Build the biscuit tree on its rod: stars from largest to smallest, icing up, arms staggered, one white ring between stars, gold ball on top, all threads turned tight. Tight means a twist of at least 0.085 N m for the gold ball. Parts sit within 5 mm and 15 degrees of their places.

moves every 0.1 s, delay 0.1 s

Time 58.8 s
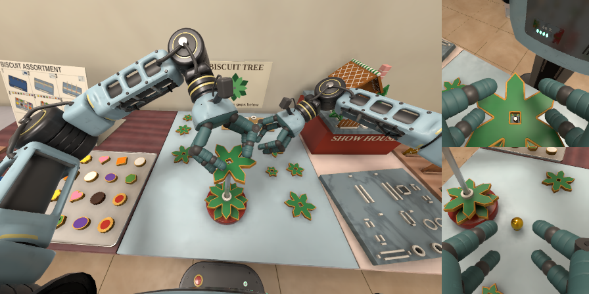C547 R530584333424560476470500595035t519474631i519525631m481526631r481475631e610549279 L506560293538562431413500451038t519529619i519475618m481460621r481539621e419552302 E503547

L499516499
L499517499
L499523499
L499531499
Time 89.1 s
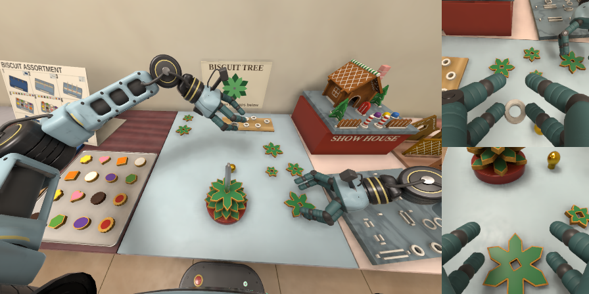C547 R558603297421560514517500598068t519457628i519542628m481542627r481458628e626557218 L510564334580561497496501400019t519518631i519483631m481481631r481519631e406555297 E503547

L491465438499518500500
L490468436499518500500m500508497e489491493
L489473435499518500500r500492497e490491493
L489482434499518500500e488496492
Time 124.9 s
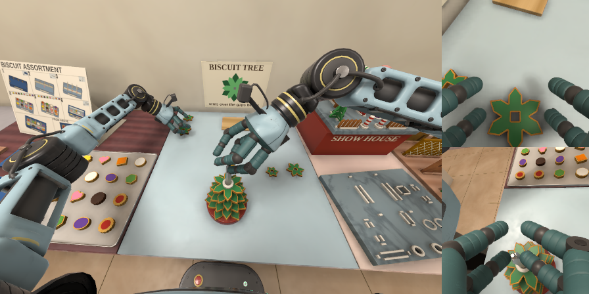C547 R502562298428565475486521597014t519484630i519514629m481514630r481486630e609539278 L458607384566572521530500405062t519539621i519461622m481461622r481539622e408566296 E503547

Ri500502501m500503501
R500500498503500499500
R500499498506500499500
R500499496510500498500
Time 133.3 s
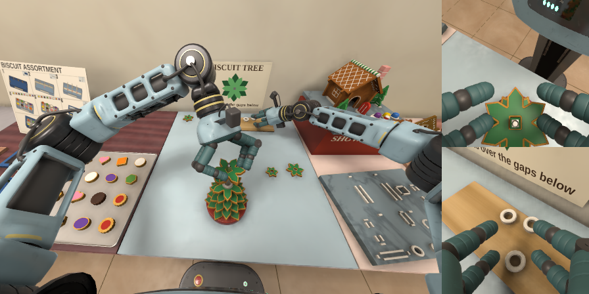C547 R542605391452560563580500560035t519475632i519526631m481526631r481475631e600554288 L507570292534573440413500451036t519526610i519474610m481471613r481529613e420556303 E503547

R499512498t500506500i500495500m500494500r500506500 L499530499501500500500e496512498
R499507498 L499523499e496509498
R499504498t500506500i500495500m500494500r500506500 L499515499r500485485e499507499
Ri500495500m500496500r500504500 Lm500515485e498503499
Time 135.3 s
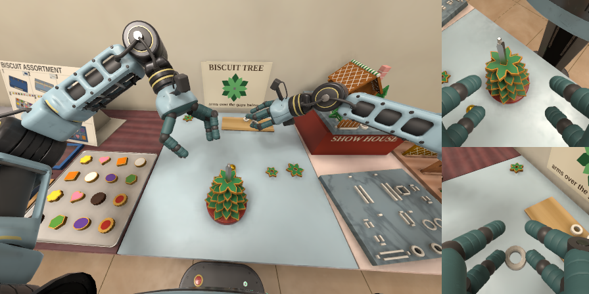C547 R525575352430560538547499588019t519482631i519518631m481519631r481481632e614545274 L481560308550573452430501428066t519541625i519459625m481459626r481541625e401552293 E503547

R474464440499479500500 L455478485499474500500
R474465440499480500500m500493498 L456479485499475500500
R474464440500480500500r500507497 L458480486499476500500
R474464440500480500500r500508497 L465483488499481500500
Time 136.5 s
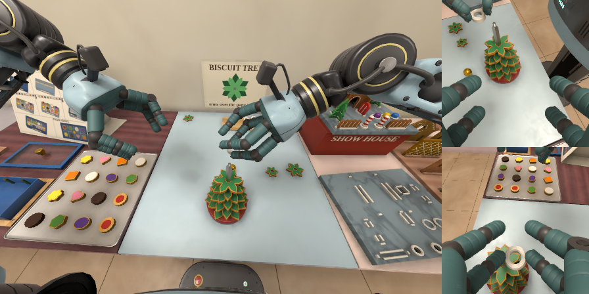C547 R503554299421561492490500599019t519482631i519518631m481518631r481481631e614538272 L463551302564572473462500408066t519541625i519459625m481459626r481541625e381551271 E503547

hold
Rm500491498
R500500497500499500500m500491497r500509497
hold
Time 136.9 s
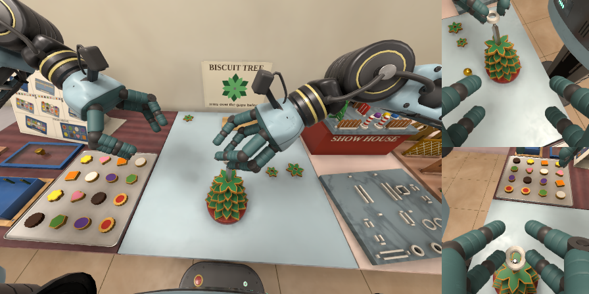C547 R502555297421560490488500599019t519482631i519518631m481518632r481482631e614539272 L463551302564572473462500408066t519541625i519459625m481459626r481541625e381551271 E503547

Rr500510497
Rm500491497
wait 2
R501500499
hold
Rm500490497r500511497
hold
Rm500490496
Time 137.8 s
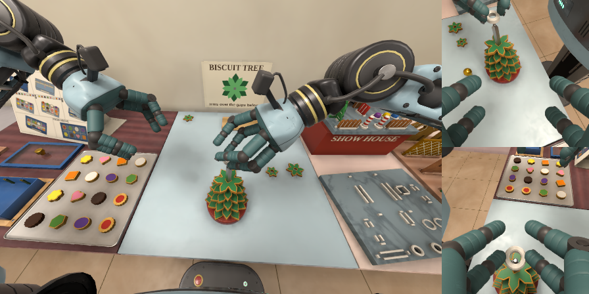C547 R502555297421560490487500599019t519482631i519518631m481518631r481482631e614539272 L463551302564572473462500408066t519541625i519459625m481459626r481541625e381551270 E503547

hold
hold
Rr500511496
hold
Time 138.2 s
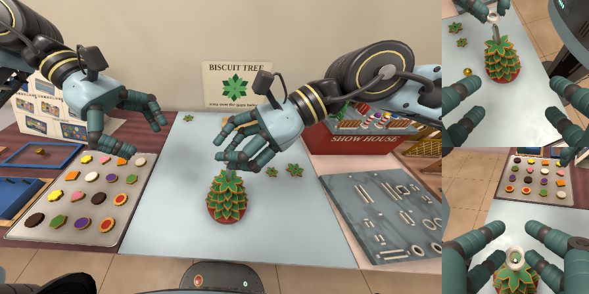C547 R502555297421560490487500599019t519482631i519518631m481518631r481482632e614539272 L463551302564572473462500408066t519541625i519459625m481459626r481541625e381551270 E503547

R500502499
R500505499
R501508499r500512496
R501510499
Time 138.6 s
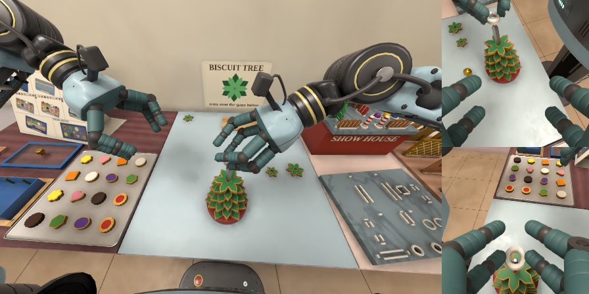C547 R502556297421560490487500599019t519482631i519518631m481518631r481482631e614539272 L463551302564572473462500408066t519541625i519459625m481459626r481541625e381551270 E503547

R501511499m500490497
R500512498
R500512498
R500511499
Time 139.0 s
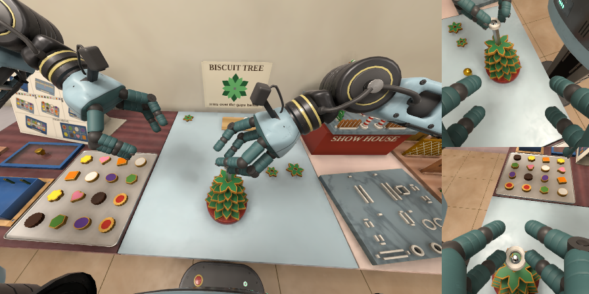C547 R502560297421560490487500599019t519482631i519518631m481518631r481482631e615541272 L463551302564572473462500408066t519541625i519459625m481459626r481541625e381551270 E503547

R501509499r500512495
Rm500489497
hold
hold
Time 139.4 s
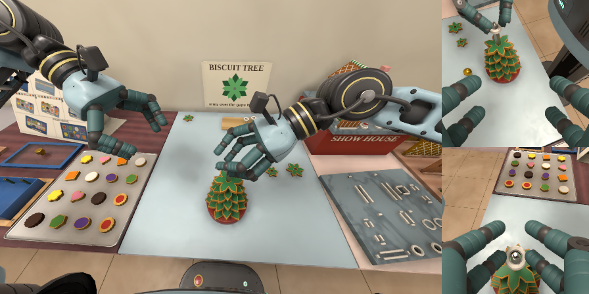C547 R503562297421560490487500599019t519482631i519518631m481518631r481483631e615542272 L463551302564572473462500408066t519541625i519459625m481459626r481541625e381551271 E503547

R500500499
Rm500488496
hold
hold
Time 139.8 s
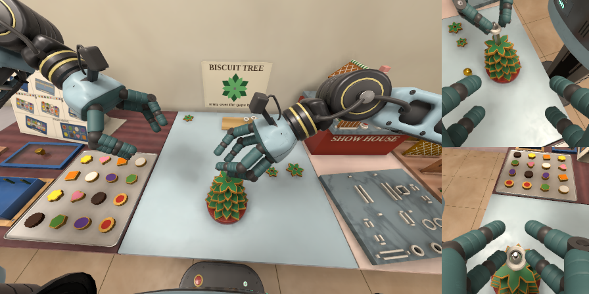C547 R502562297421560490487500599019t519482631i519518631m481518631r481483631e615542272 L463551302564572473462500408066t519541625i519459625m481459626r481541625e381551271 E503547

R500502499
R500507500r500511496
R500517500
R500526500m500487496
R501527499
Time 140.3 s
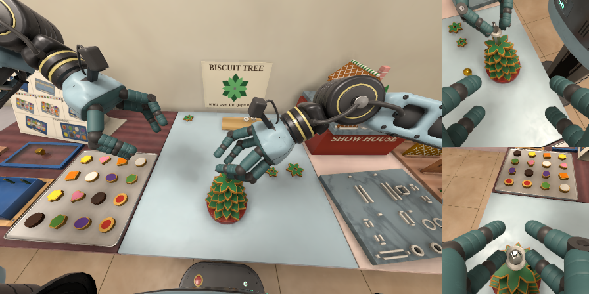C547 R502567297421560490487500599019t519482631i519518631m481518631r481482631e615543272 L463551302564572473462500408066t519541625i519459625m481459626r481541625e381551271 E503547

R501524499
R501517499
R500511499t500494500i500506500m500494496r500506497
R500507499t500492500i500508500m500498497r500502498
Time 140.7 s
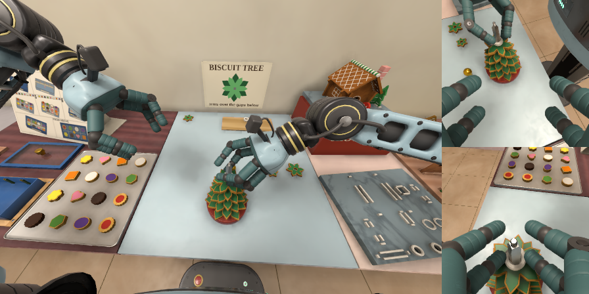C547 R502573297421560490487500599025t519479631i519520631m481518631r481481631e616546272 L463551302564572473462500408066t519541625i519459625m481459626r481541625e381551271 E503547

Rm500499497r500501498
Rm500500498r500501499
Rm500501499r500500499
Rm500503500r500499500
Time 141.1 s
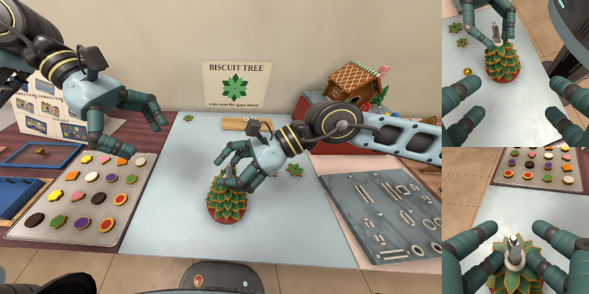C547 R502573297421560490487500599035t519474631i519525631m481519629r481480630e616546272 L463551302564572473462500408066t519541625i519459625m481459626r481541625e381551271 E503547

Rm500503501r500498500
Rm500504502r500498500
Rm500504502r500496501
Rm500504501r500496501
hold
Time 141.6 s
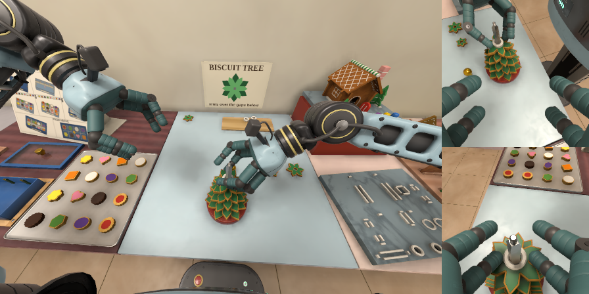C547 R502574297421560490487500599035t519474631i519525631m481524631r481477630e616546272 L463551302564572473462500408066t519541625i519459625m481459626r481541625e381551270 E503547

hold
R501492499 L505502505t500510506i500488506m500488506r500512506
R504485499e501494497 L512505512500499500500t500523506i500476506m500476506r500524506
R518480501e508494486 L523510524500498500500t500522504i500481505m500481505r500519505
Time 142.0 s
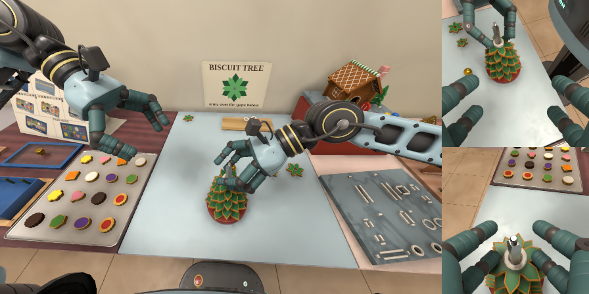C547 R503571297421560490487500599035t519474631i519525631m481526631r481475631e616546272 L465552304564572473462500408098t519558631i519443631m481443632r481556631e382551272 E503547

R535478503 L533515535500496500500i500486501m500486501r500514501
R551479504501501500500 L541518543500495500500t500505500e527502536
R561481504501503500500 L546521547501494500500e532502538
R565485503500508500500 L548522549501494500500m500499499e535501537
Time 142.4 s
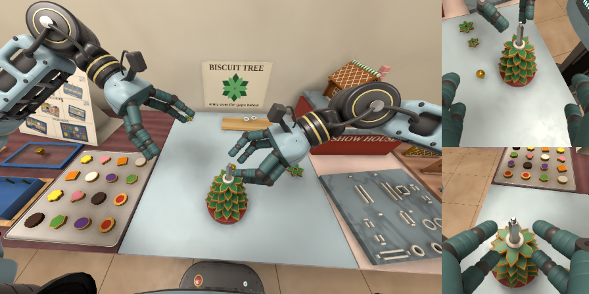C547 R515566299421560492489499599035t519474631i519525631m481526631r481475631e622546261 L475557316565571475465499406112t519566631i519434631m481434632r481565631e389552282 E503547

R566490501500514500500 L548523549501494500500
R563494500500518500500 L550523547501493500500
R561497498500521500500 L552524544501493500500
R559498498499523500500 L556526537501493500500
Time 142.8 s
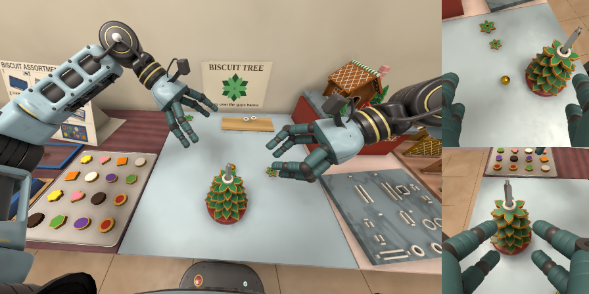C547 R537563300420560508509499600035t519474631i519525631m481526631r481475631e627550242 L492565333567572479472499404112t519566631i519434631m481434631r481566631e401552294 E503547

R558499498499524500500 L560528529501493500500
R557499498499524499500 L563529519501493500500
R557499498500524499500 L565529509502493500500
R555499498500524499500e490516450 L566529500501493500500
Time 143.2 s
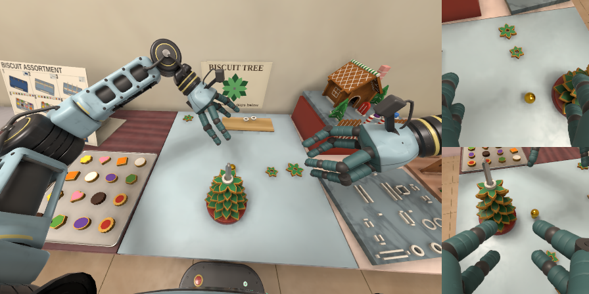C547 R555562301425560527534500594035t519474631i519525631m481526631r481475631e627555222 L511574339567572484478499402112t519566631i519434631m481434631r481566631e415554301 E503547

R552499498500523500500 L566528492501493499500e537503512
R542499498500519500500 L566528488501493499500e538504510
R531499498499514500500 L565528485501494499500
R518500499 L565528484501494499500
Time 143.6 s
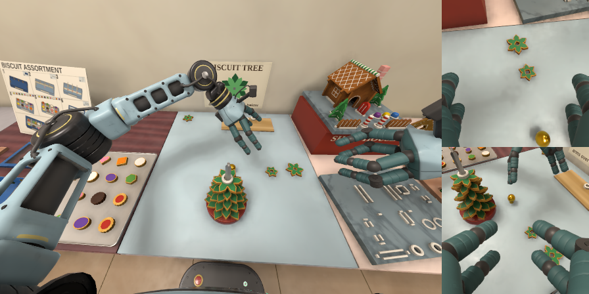C547 R567562301431560541550500586035t519474631i519525631m481526631r481475631e624559211 L529581337568572488484499401112t519566631i519434631m481434631r481566631e427556305 E503547

L565528484501494499500
L566527484501494499500
L566528483501494500500
L565527483501494500500
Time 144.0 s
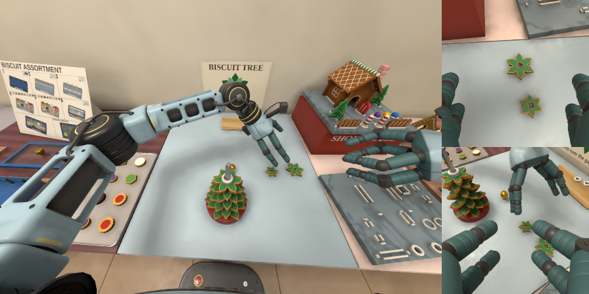C547 R570562301432560542553500585035t519474631i519525631m481526631r481475631e623559209 L550590333569572492489499401112t519566631i519434631m481434631r481566631e442558306 E503547

L561526484501494499500
L550521487501495499500
L537515490
L522509493
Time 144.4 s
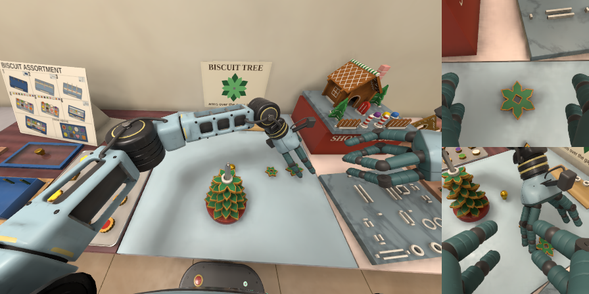C547 R570562301432560542553500585035t519474631i519525631m481526631r481475631e623559209 L567597329569572496494500400112t519566631i519434631m481434631r481566631e457559305 E503547

L511504496
hold
hold
L500500499500499500500
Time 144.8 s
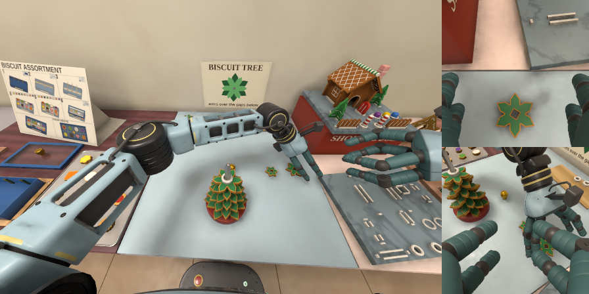C547 R570562301432560542553500585035t519474631i519525631m481526631r481475631e623559209 L570599329569572497495500400112t519566631i519434631m481434631r481566631e460560304 E503547

hold
L499499499
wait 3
R498499499
L498499499
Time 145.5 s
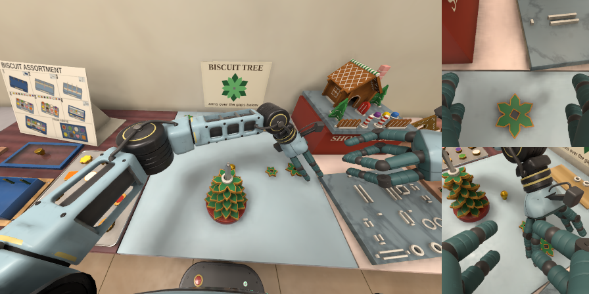C547 R569562301432560542553500585035t519474631i519525631m481526631r481475631e623559209 L570599329569572497496500400112t519566631i519434631m481434631r481566631e460560304 E503547

hold
R498499499
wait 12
Lt500488500i500512500m500513501r500488500
hold
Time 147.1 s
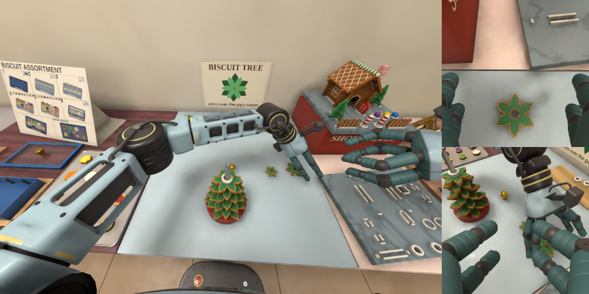C547 R569562301432560542553500585035t519474631i519525631m481526631r481475631e623559209 L570599329569572497496500400112t519566631i519434631m481435631r481565632e459560304 E503547

L499500499t500490499i500510499m500511500r500490499
L499501499t500490499i500509499m500510499r500491499
L499502499t500489499i500510499m500510499r500490499
L499503499t500488500i500511500m500511500r500489500
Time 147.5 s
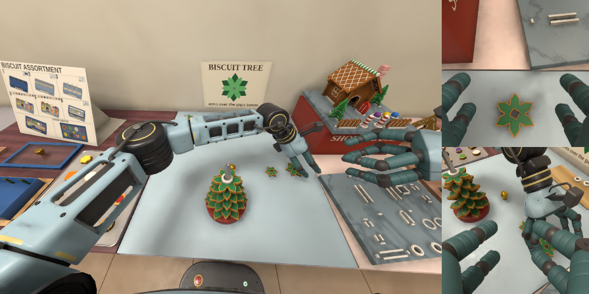C547 R569562301432560542553500585035t519474631i519525631m481526631r481475631e623559209 L570599329569572497496500400081t519548631i519450631m481452631r481549631e459560304 E503547

L499506499t500487500i500512500m500512500r500488500
L499509499t500494500i500512500m500510500r500489500
L499515500t500495500i500505500m500504500r500495500
L499520500i500505500m500503500r500496500
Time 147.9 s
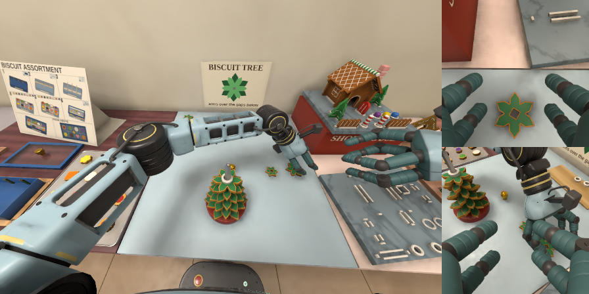C547 R569562301432560542553500585035t519474631i519525631m481526631r481475631e623559209 L570602329569572497496500400058t519537631i519462631m481463631r481538631e459561304 E503547

L498523500t500495500i500505500m500505500r500495500
L498522499500500499500t500499500i500501500m500501500r500499500
L498516499i500501500m500501500r500499500
L499511499t500495500i500505500m500505500r500495500
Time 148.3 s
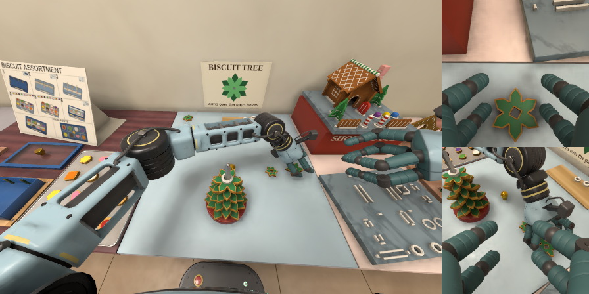C547 R569562301432560542553500585035t519474631i519525631m481526631r481475631e623559209 L570608329569572497496500400053t519534631i519465631m481465631r481535631e459565303 E503547

L499506499t500495500
R499499499 L499504499t500495500i500505500m500505500r500495500
Lt500495500i500505500m500505500r500495500
Li500505500m500505500r500495500
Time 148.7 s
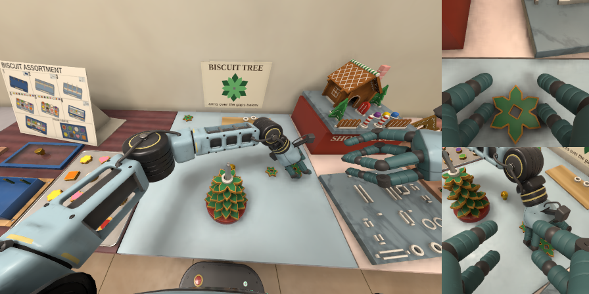C547 R569562301432560542553500585035t519474631i519525631m481526631r481475631e623559210 L570610329570571497496500400042t519528631i519471631m481469631r481532631e460566303 E503547

Lt500497500m500505500r500495500
Li500503500m500506500
L499501499r500494500
L499499499
L499492499m500502499r500499499
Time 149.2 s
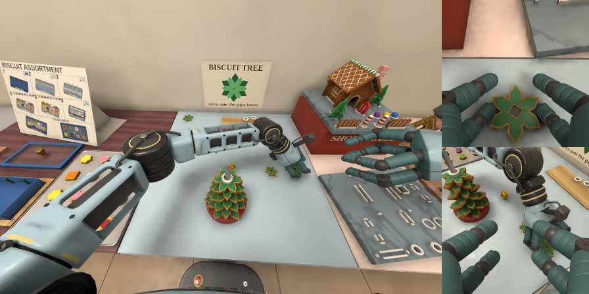C547 R569562301432560542553500585035t519474631i519525631m481526631r481475631e623559210 L570610329570572497496500400034t519525631i519475631m481471632r481530632e459566303 E503547

L498482499500501500500t500497499i500506498m500507498r500494498
L493465496500502500500t500493498i500512497m500512497r500488497
L484451491500504500500t500490497i500517495m500518495r500482496
L472445486500506500500i500512496m500517496r500483496
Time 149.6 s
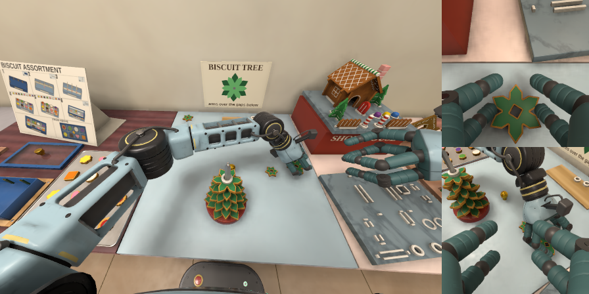C547 R569562301432560542553500585035t519474631i519525631m481526631r481475631e623559209 L568602328570572496494500400018t519519629i519485629m481472631r481529631e457562304 E503547

L462445481500509500500t500506502i500490502m500503500r500496500
L455447478500511500500t500509503m500504500r500495500
L451448476500512500500r500494500e458479504
L450449475500512500500m500506500r500493500
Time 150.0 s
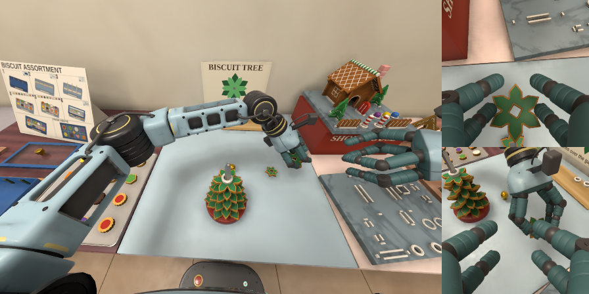C547 R569562301432560542553500585035t519474631i519525631m481526631r481475631e623559209 L554583321569572489483501401032t519524631i519476630m481471632r481529632e445555306 E503547

L450449474500512500500m500507499r500492499
L450450474499512501500m500508499r500492499
L449450475499513501500r500491499
L449450475499513501500m500509498r500491498
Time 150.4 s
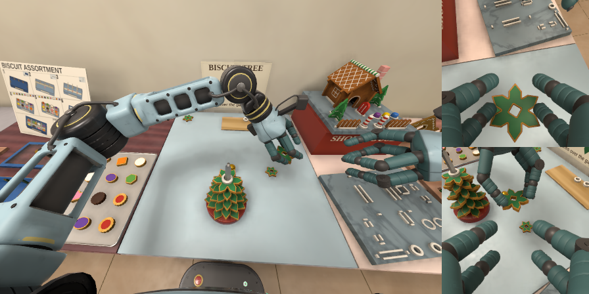C547 R569562301432560542553500585035t519474631i519525631m481526631r481475631e623559209 L541570314567572482473501404034t519525631i519475631m481471632r481528632e432550306 E503547

L448452474500513500500m500510498r500490498
L445458472500513500500m500511498
L441466471500513500500r500489498
L438479470499513501500m500512497r500489497
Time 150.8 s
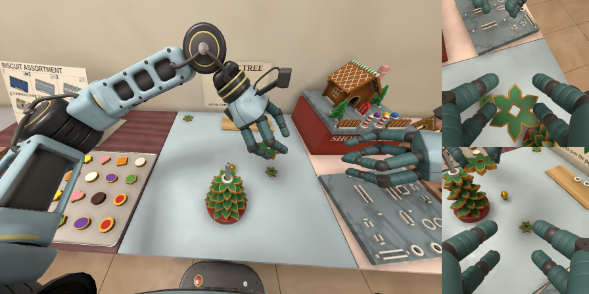C547 R570562301432560542553500585035t519474631i519525631m481526631r481475631e623559209 L522555305564572472460501409034t519525631i519475631m481471632r481528632e421547303 E503547

L439491470499513501500m500513497r500488497e457506484
L448499475499511501500
L460503480m500514497r500487497
L476504487499505501500r500487496
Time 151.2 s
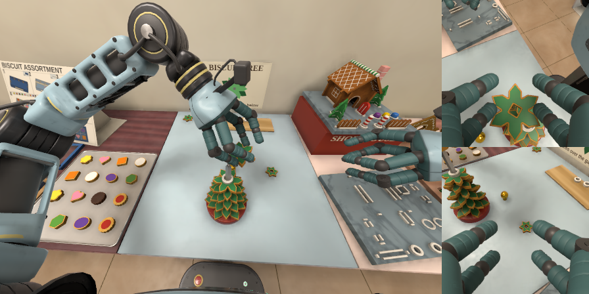C547 R570562301432560542553500585035t519474631i519525631m481526631r481475631e624559209 L509554298561572466451501413034t519525631i519475631m481472632r481528632e409549299 E503547

L487502493m500515496r500486496
hold
L498500499500501500500m500516496r500485496
hold
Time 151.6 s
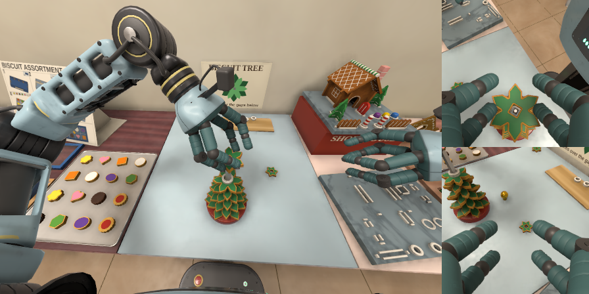C547 R570562301432560542553500585035t519474631i519525631m481526631r481475631e624559209 L506555296560572464449500414034t519525631i519475631m481472632r481528631e407550297 E503547

Lm500517496r500484496
Lm500517495
L499502498501500501500m500518495r500483495
L499504498501500502500
L499507497502500502500m500519495r500482495
L500508498501500502500m500519494
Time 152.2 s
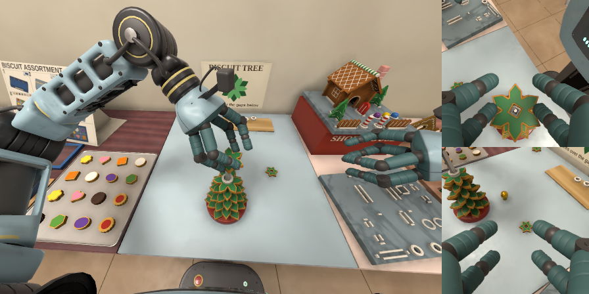C547 R570562301432560542553500585035t519474631i519525631m481526631r481475631e624559209 L506556296559573465449500414034t519525631i519475631m481472632r481528631e407550297 E503547

L499510498m500520494r500481494
L499510499
L499511499m500520494r500480494
L499510499m500521494
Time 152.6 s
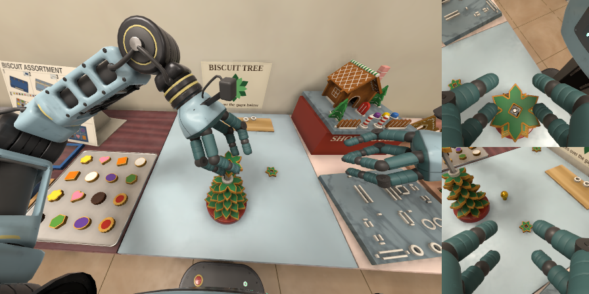C547 R570562301432560542553500585035t519474631i519525631m481526631r481475631e623559209 L506559296558574465449500414034t519525631i519475631m481472631r481528631e407551297 E503547

L499509499m500521493r500479494
L499508499m500522493
L499506499r500478494
Lm500522493r500478493
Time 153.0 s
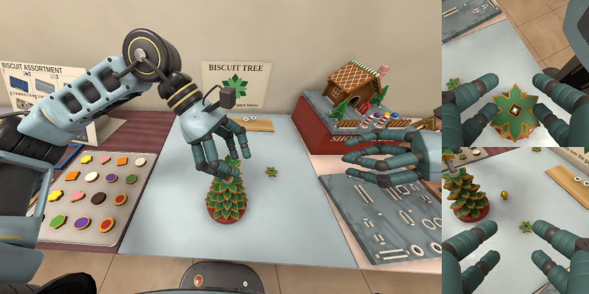C547 R570562301432560542553500585035t519474631i519525631m481526631r481475631e623559209 L506562296558574465449500414034t519525631i519475631m481473631r481528631e406553297 E503547

Lm500523493
Lr500477493
Lm500524492
Lr500476492
R498500500
R496502506501503499500 L499502499501499500500m500525492r500475492
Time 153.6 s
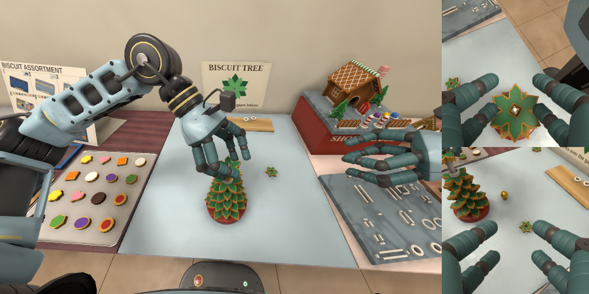C547 R570562301432560542553500585035t519474631i519525631m481526631r481475631e624559209 L506563296558574465449500414034t519525631i519475631m481473631r481528631e406553297 E503547

R493505514501506499500 L499506499
R488510528501511500500 L499513499
R483514540500516500500 L499518499m500526491r500474492
R479518551500521500500 L499519499
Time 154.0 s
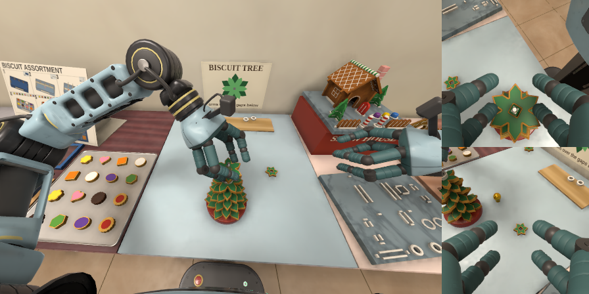C547 R567565309437560549561500579035t519474631i519525631m481526631r481475631e625557214 L506566296558574466449500414034t519525631i519475631m481473631r481527631e405554297 E503547

R476520557501523500500 L499518499m500527491r500473491
R474521559501524500500 L499514499
R473521560502525500500 L499510499t500507500i500493501m500521493r500479493
R473521560502525501500 L499506499t500513500i500487500m500514495r500486495
